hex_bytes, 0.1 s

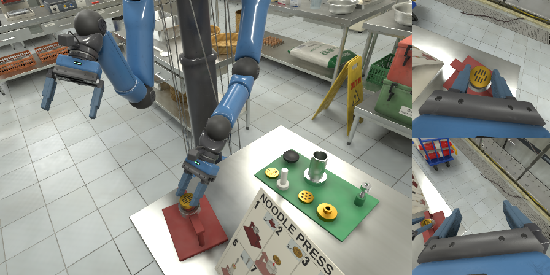R -356 324 535, -19 62 -76, -93 -35 -5, 94. L -111 629 494, -47 70 -54, -75 0 66, 48. Base. Camera 780, -6 63 77, 100 9 0

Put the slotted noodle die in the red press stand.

8008008008008008000007CD8048237EB7FE81495C800800800
